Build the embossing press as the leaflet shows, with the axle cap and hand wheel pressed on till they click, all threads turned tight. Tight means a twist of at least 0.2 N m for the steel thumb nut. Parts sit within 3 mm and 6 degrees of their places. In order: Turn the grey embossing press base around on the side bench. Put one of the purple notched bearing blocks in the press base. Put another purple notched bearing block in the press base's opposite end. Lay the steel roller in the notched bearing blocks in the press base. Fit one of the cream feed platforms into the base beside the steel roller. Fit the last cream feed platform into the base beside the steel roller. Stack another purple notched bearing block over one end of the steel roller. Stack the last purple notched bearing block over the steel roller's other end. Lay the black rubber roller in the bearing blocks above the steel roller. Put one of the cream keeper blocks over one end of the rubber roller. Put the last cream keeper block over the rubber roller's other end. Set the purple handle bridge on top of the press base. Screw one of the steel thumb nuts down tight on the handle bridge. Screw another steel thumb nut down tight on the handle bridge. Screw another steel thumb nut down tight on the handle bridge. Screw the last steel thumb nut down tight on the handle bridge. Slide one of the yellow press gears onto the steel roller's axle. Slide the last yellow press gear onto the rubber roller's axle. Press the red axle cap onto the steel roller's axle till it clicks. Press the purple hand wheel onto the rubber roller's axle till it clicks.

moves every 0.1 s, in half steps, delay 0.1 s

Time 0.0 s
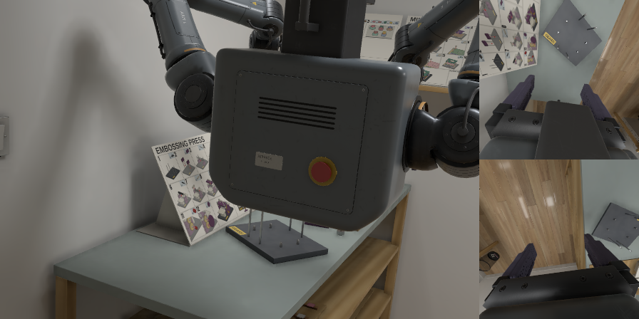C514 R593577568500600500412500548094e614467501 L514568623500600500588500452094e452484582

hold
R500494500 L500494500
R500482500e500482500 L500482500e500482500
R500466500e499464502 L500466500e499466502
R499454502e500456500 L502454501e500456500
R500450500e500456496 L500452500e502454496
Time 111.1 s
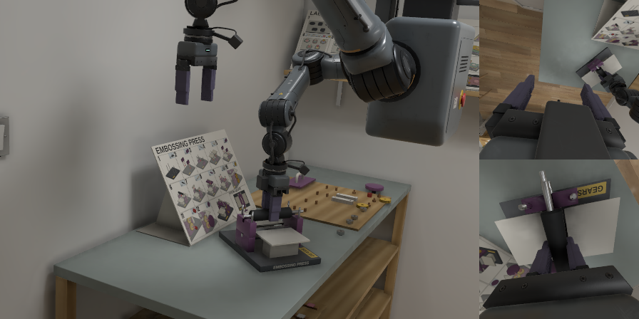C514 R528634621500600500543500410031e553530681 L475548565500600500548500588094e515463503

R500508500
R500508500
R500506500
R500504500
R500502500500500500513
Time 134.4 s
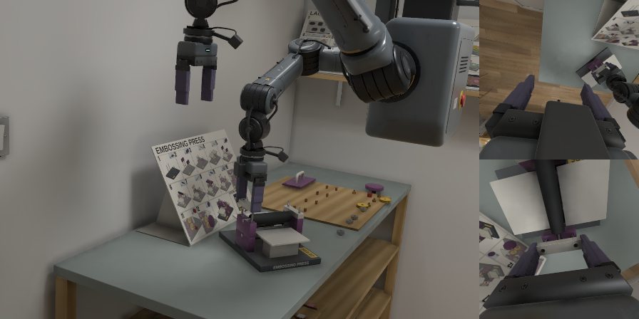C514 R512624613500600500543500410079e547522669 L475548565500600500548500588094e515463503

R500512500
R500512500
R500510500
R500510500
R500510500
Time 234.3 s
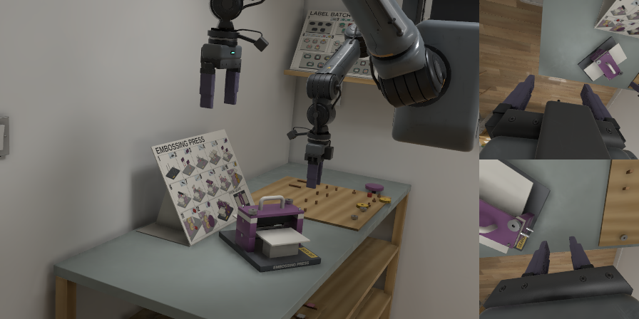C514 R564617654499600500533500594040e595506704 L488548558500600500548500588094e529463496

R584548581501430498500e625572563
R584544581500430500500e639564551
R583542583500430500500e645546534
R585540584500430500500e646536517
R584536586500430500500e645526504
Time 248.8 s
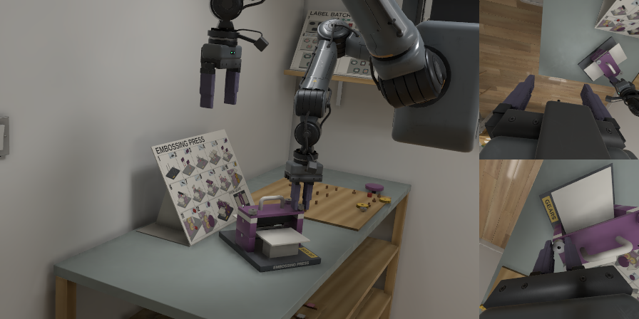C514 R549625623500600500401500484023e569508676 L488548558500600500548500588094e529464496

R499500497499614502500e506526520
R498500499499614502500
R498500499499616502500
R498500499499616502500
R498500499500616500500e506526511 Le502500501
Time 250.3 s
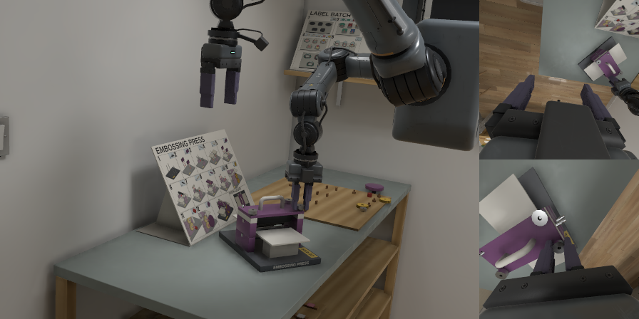C514 R549625623500600500600500500022e573526685 L488548558500600500548500588094e529463496

R498500499499614502500e497494497
R498500499499616502500
R498500499499616502500e505516504
R498500499499616502500e500496500
R498500499499606502512
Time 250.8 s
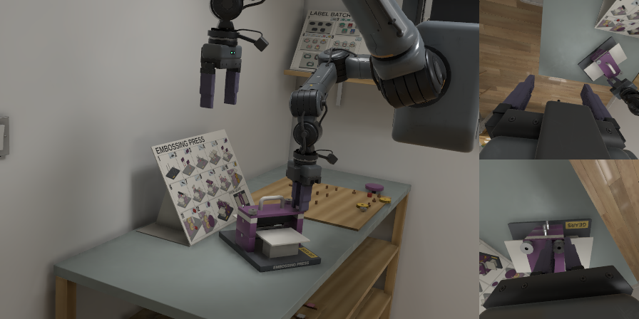C514 R549625623500600500545500411022e573528685 L488548558500600500548500588094e529463496

R498500499499566502500e502506501
R498500499500524500500
hold
R502502501500492500500
R502500501500450500500
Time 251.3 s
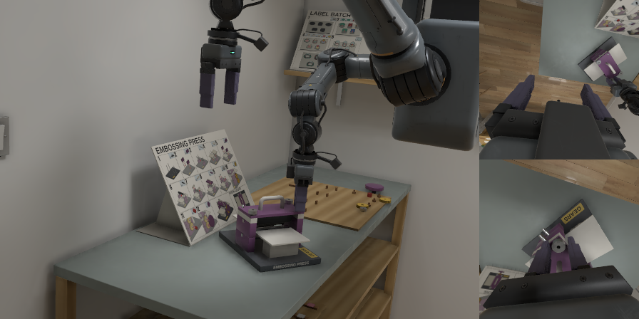C514 R549625623500600500495500400034e573527685 L488548558500600500548500588094e529463496

R500500500500406500500e495476496
R500500500500388500500
R500500500500386500500e493470492
R500500500500384500500
R500498500500384500500
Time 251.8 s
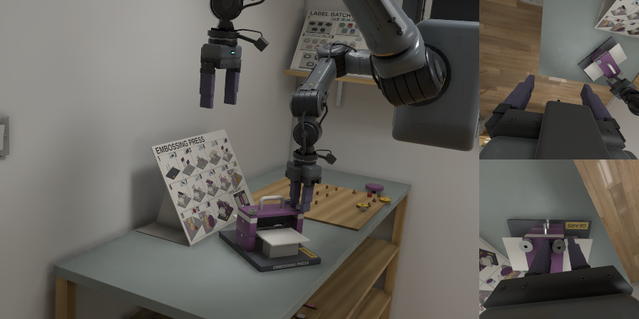C514 R549625623500600500560500420034e572522683 L488548558500600500548500588094e529463496

R500498500500386500500e492470483
R500500500500386500500
R500500500500384500500e492466483
R500500500500384500500
R500500500500386500500
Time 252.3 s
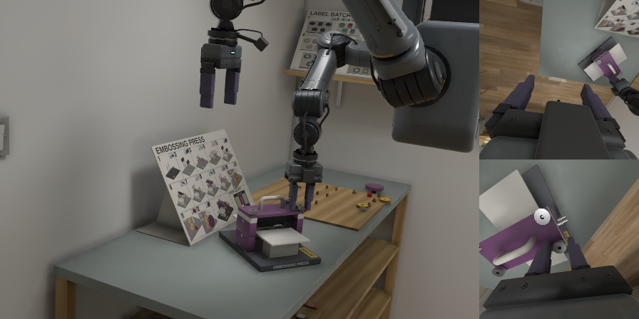C514 R549625623500600500598500518034e570514680 L488548558500600500548500588094e529463496

R502500501500386500500e495470482
R500498500500384500500
R498500499500384500500
R500500500500386500500e498486490
R499500502502386501500
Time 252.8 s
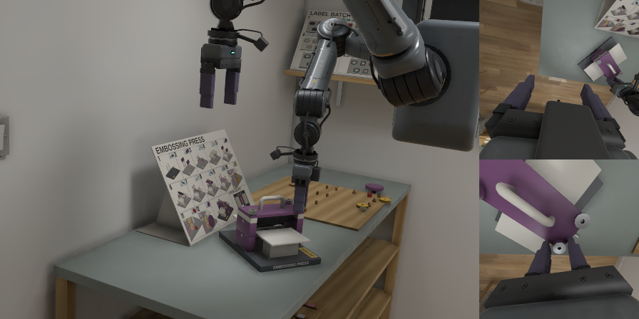C514 R549625622500600500518500598034e568506674 L488548558500600500548500588094e529463496

R500500500500386500500e500496496
R500500500501384498500e500502500
R499500502500384500500e501504503
R498498499500384500500e500498500
R500500500500386500500e500502500
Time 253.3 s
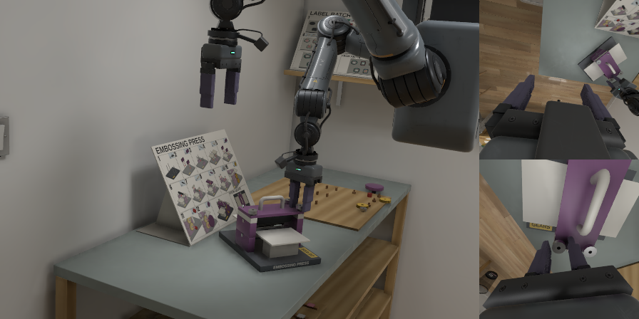C514 R549625623499600500420499560034e568505673 L488548558500600500548500588094e529463496

R500500500500386500500e500498500
R500500500500386500500e500502500
R500500500501384498500e499498497
R500500500501384498500
R500500500500392500466
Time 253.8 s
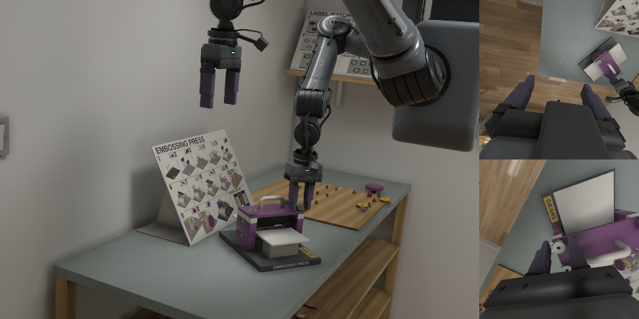C514 R549625623500600500410500457034e568504673 L488548558500600500548500588094e529463496

R500500500500434500500
R500500500500478500500
hold
hold
hold
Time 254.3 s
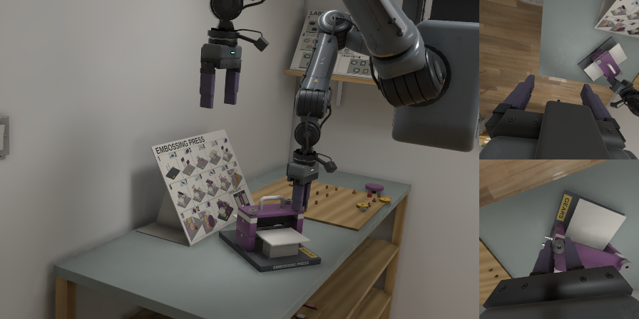C514 R549625623500600500443500418023e567501670 L488548558500600500548500588094e529463496

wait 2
R500500500500548500500
R500500500500598500500
R500500500499614502500
R498500499499614502500e505528522
R499500497499616502500
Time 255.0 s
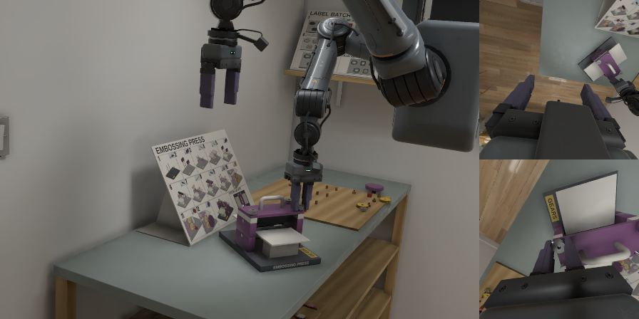C514 R549625623500600500404500473023e568506674 L488548558500600500548500588094e529463496

R499500497499616502500
R498500499499614502500
R498500499499614502500e507528518
R498500499499616502500
R498500499499616502500
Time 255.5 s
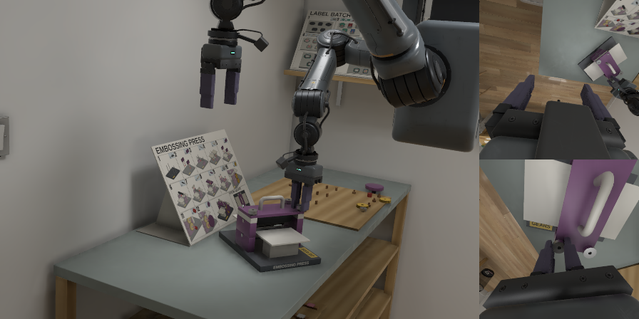C514 R549625623500600501432500574022e570514680 L488548558500600500548500588094e529463496

R498500499499614502500e507524514
R498500499499614502500
R498500499499616502500
R498500499499616502500
R498500499499616502500
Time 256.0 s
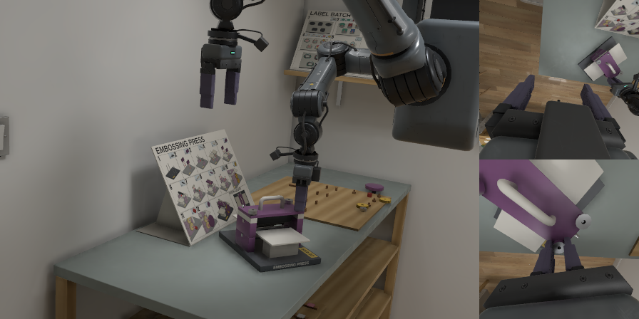C514 R549625623500600500525500597022e572522683 L488548558500600500548500588094e529463496

R498500499499616502500e506522507
R498500499500614500500e500508500
R498500499500614500500e501498503
R498500499499616502500
R498500499499616502500e501494503
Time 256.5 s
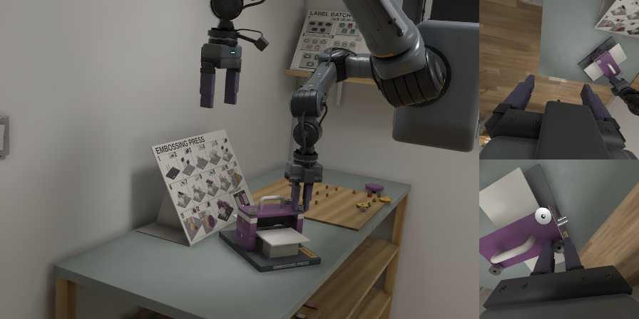C514 R549625623500600500599500511022e573527685 L488548558500600500548500588094e529463496

R498500499499614502500e498490499
R498500499499614502500e500500500
R498500499499616502500e500500500
R498500499499616502500e503504503
R498500499499614502500
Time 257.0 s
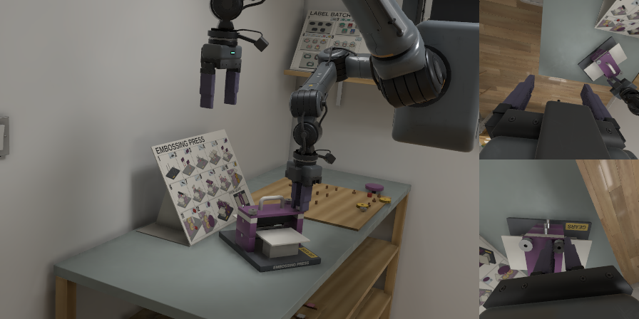C514 R549625623500600500555500416022e573526685 L488548558500600500548500588094e529463496

R498500499499606502512
R498500499500566500500
R498500499500524500500
hold
R502500501500492500500e498494499
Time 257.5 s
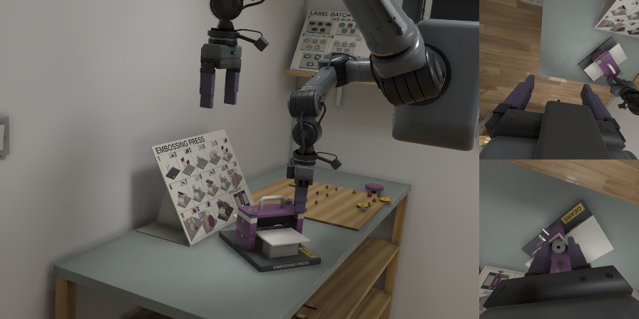C514 R549625623500600500495500400034e574531686 L488548558500600500548500588094e529463496

R502500501500450500500e496484498
R500500500500406500500
R500500500500388500500e493472492
R500500500500386500500
R500500500500384500500
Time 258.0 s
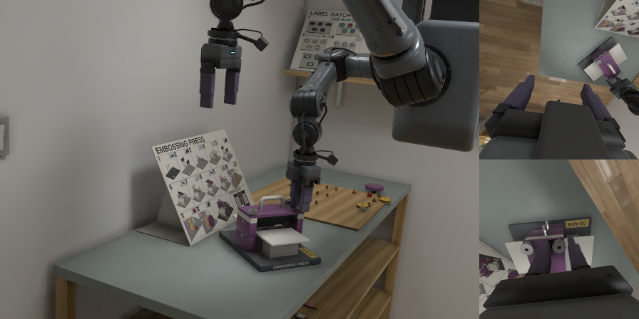C514 R549626623500600500551500414034e573526685 L488548558500600500548500588094e529463496

R500500500500384500500e492472488
R500500500500386500500
R500498500500386500500
R500498500500384500500e492470483
R500500500502384501500
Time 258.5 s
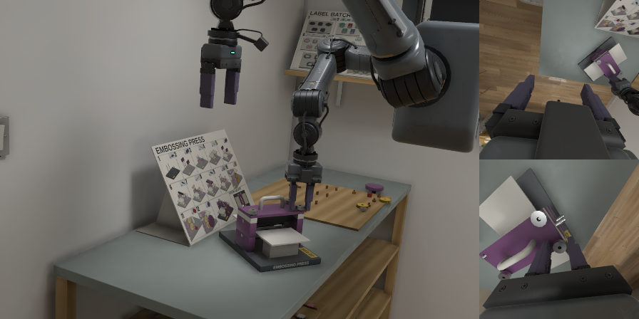C514 R549625623499600500600501506034e571519682 L488548558500600500548500588094e529464496

R500500500500386500500
R500500500501386498500e492468483
R499500502500384500500
R500500500500384500500
R502500501500386500500e494466475
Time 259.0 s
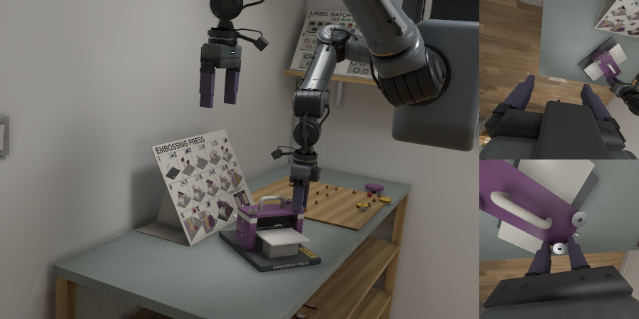C514 R549626623499600500529500596034e569511678 L488548558500600500548500588094e529463496

R500500500500386500500
R500500500500384500500e498486490
R500500500500384500500e500494496
R500500500500386500500e500502500
R500498500500386500500e499500497
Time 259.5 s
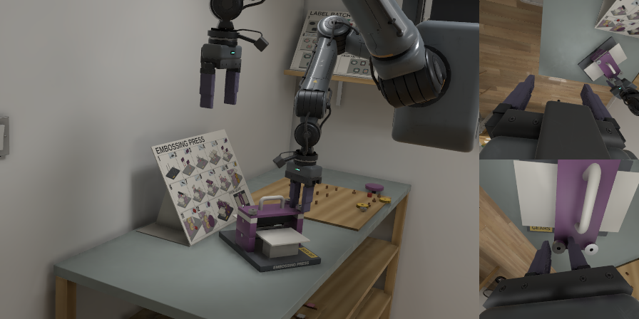C514 R549626623499600500435500576034e568505673 L488548558500600500548500588094e529463496

R500498500500384500500e500502500
R500500500501384498500e499500497
R500500500501386498500e500506500
R498500499500386500500
R500500500500384500500
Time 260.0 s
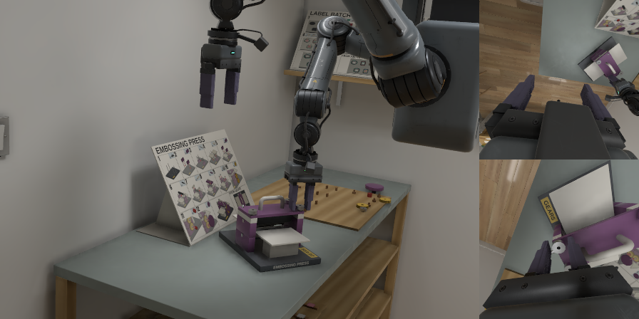C514 R549625623500600500406500467034e568505673 L488548558500600500548500588094e529463496

R500500500500392500466
R500500500500434500500
R501500503500478500500
hold
R500500500
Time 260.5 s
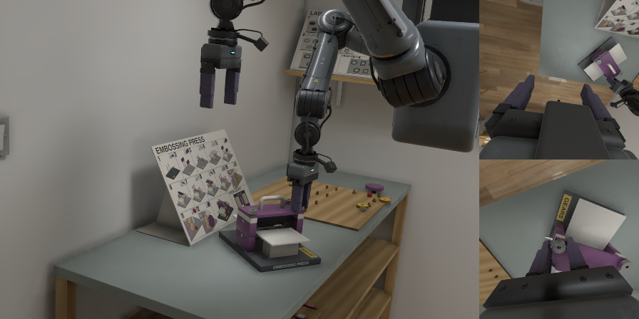C514 R549625623499600500443500418025e567501670 L488548558500600500548500588094e529463496

hold
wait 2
R500500500500548500500
R500500500500598500500
R501500498500614500500
R499500497500614500500
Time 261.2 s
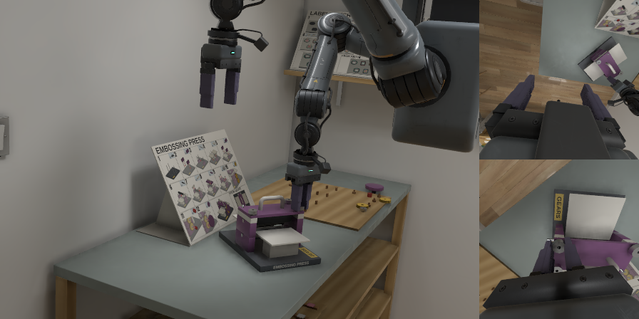C514 R549625623499600500424500435023e568504672 L488548558500600500548500588094e529463496

R499500497499614502500
R499500497499616502500
R499500497497616501500e507528518
R498500499497616501500
R498500499500614500500
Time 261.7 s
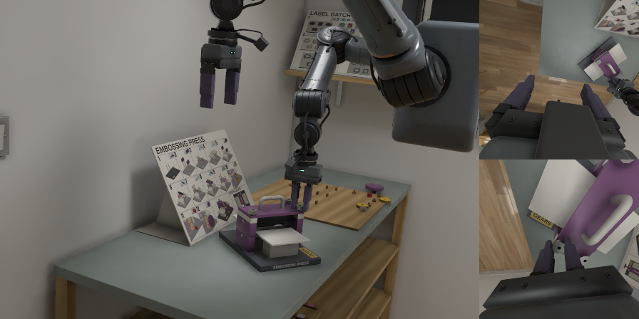C514 R549626623500600500412500548023e569512679 L488548558500600500548500588094e529463496

R498500499500614500500
R498500499499616502500
R498500499499616502500e506526511 Le498500499
R498500499499614502500
R498500499500614500500
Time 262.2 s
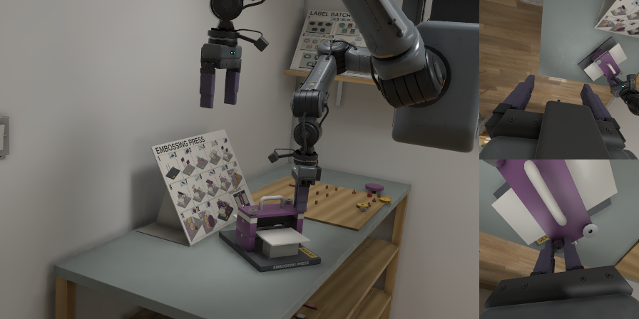C514 R549626623500600500503500600022e571521683 L488548558500600500548500588094e529464496

R498500499500616500500
R498500499499616502500e505524504
R498500499499616502500e499502497
R498500499500616500500e500498500
R498500499499614502500e503506503
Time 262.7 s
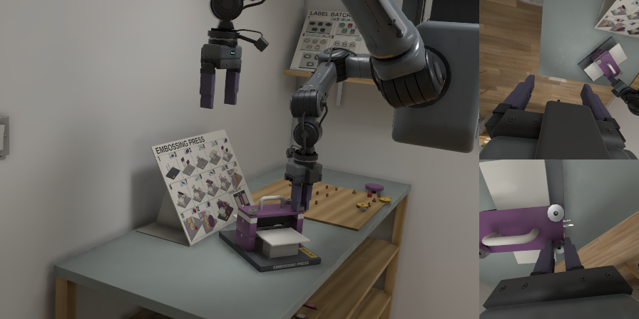C514 R549626623500600500591500542022e573526685 L488548558500600500548500588094e529464496

R498500499499614502500e500498500
R498500499499616502500e500500500
R498500499499616502500e500500500
R498500499499616502500e500498500
R498500499499616502500
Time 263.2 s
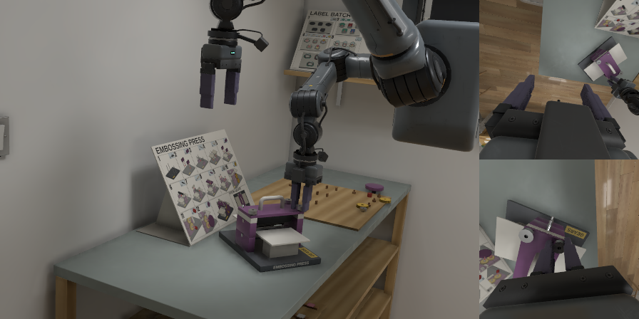C514 R549626623500600500579500439022e573527685 L488548558500600500548500588094e529464496

R498500499499614502500e504520502
R498500499499606502512
R498500499499566502500
R498500499500524500500
hold
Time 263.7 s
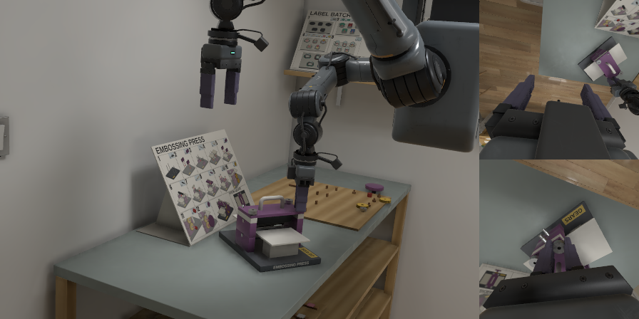C514 R549626623500600500497500400022e574531686 L488548558500600500548500588094e529464496

hold
hold
R500500500500490500500
R500500500500450500500
R500500500500408500500e494474495
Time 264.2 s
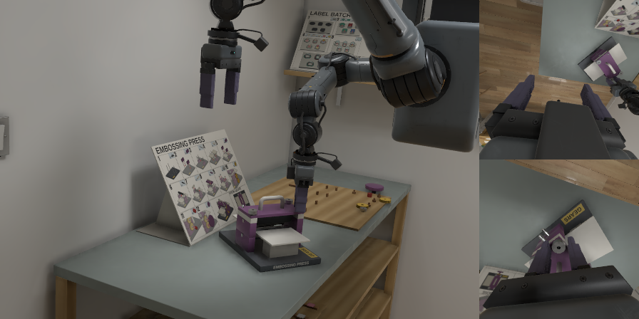C514 R549626623500600500498500400034e574531686 L488548558500600500548500588094e529464496

R502500501500388500500
R500500500500384500500
R500500500500386500500e493474490
R500500500500386500500
R500500500500384500500
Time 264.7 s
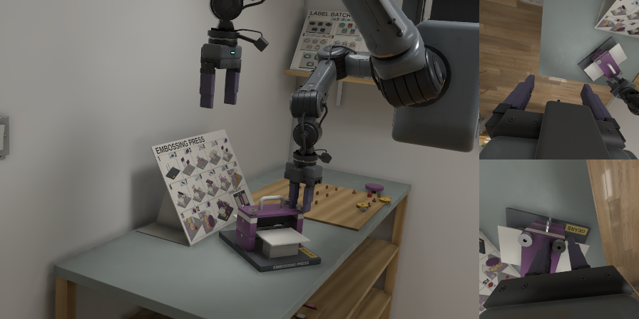C514 R549626623500600500583500444034e572524684 L488548558500600500548500588094e529463496

R500500500500384500500e492468488
R500498500500386500500
R499498502500386500500
R502500501502386501500e492468483
R500500500502384501500
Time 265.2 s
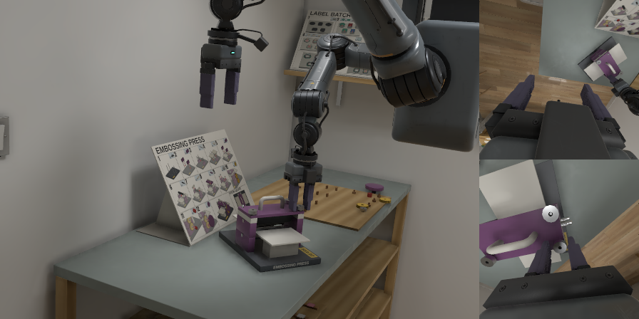C514 R549626623500600500587500548034e570516681 L488548558500600500548500588094e529463496

R498500499501384498500
R500500500501386498500
R500500500500386500500e495464478
R500500500500384500500
R500498500500384500500e499486493
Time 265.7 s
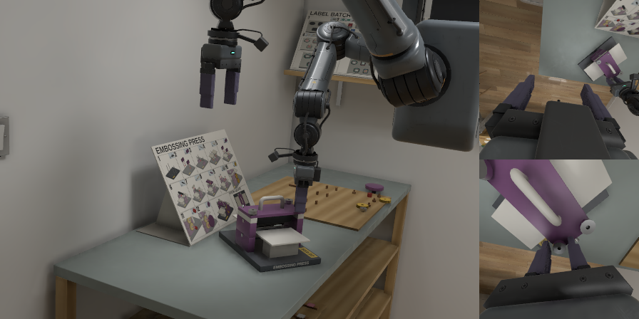C514 R549626623500600501507499600034e568507675 L488548558500600500548500588094e529463496

R500498500500386500500
R500500500501386498500e500500500
R500500500501384498500
R499500502500384500500e502504505
R499500502500386500500e501502503
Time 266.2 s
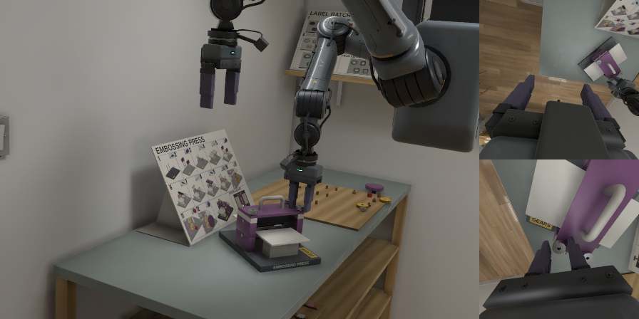C514 R549626622500600500414499552034e567504673 L488548558500600500548500588094e529464496

R500502500501386498500e500508504
R501500498501384498500
R500500500500384500500
R500500500500394500466
R500500500500434500500
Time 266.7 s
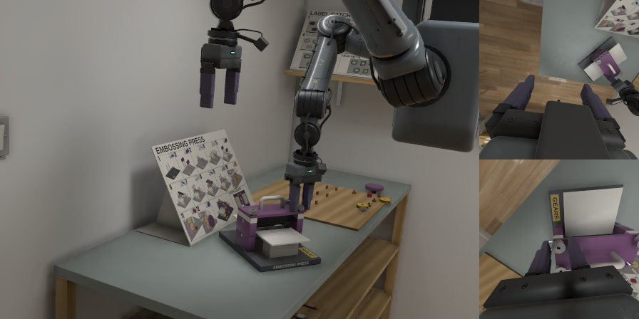C514 R549626623500600500415500447034e567503672 L488548558500600500548500588094e529464496

hold
hold
R500500500500500500500
hold
hold
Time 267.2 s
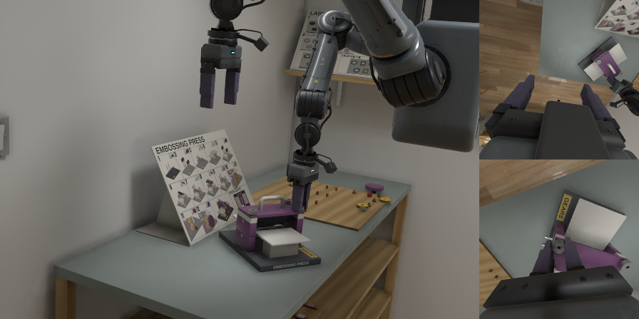C514 R549626623499600500443500418023e567501670 L488548558500600500548500588094e529464496

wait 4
R499498497
hold
hold
R499498497500544500500
R499498497500590500500
R499498497498606499500
R499498497497606501500
R497498497499606502500
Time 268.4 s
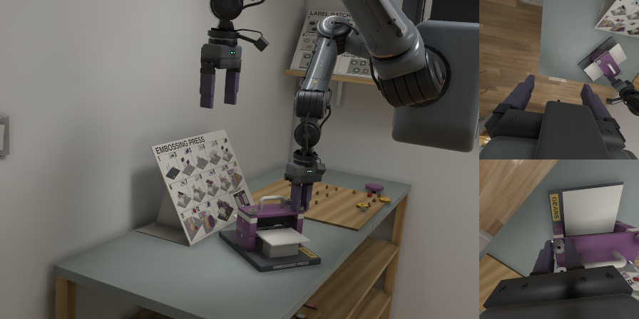C514 R549626623500600500409500458023e568506674 L488548558500600500548500588094e529464496

R497498497499608502500
R497498497499608502500e505524518
R497500497499608502500
R497500497499608502500
R496498498499608502500
